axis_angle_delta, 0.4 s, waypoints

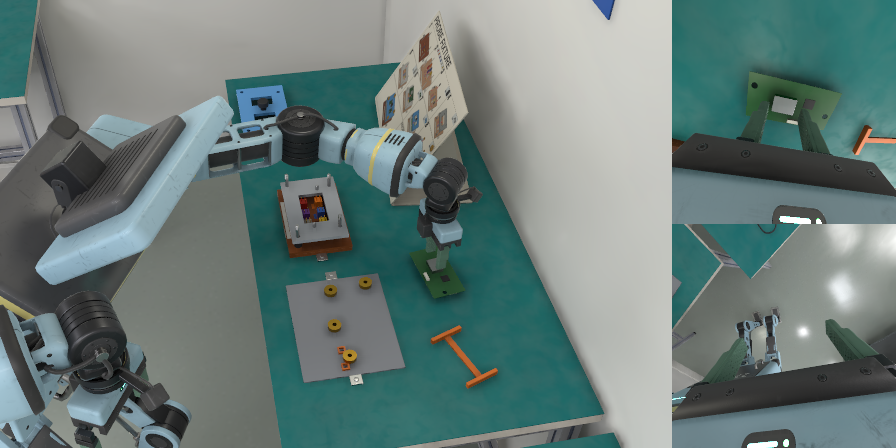R 328 -281 347, 0 0 -100, 0 -100 0, 110. L 632 443 51, 0 0 -100, 59 -81 0, 42. Base. Camera 785 -789 1337, -21 68 -70, 96 29 0

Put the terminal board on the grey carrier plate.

right position: 0.0 0.0 0.0
left position: 0.0 0.0 -2.1
base: 0.0 0.0 0.0
